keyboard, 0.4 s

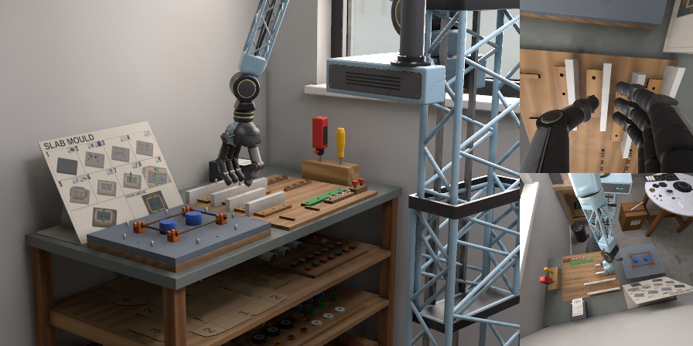R -59 576 2409, -4 100 3, -80 -5 59, 25, tips 0 -25 176, 30 24 178, 0 23 178, -30 23 178. Base. Camera 1543, 0 23 97, 100 1 0

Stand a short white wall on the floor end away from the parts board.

> d8 f13 w11 e1
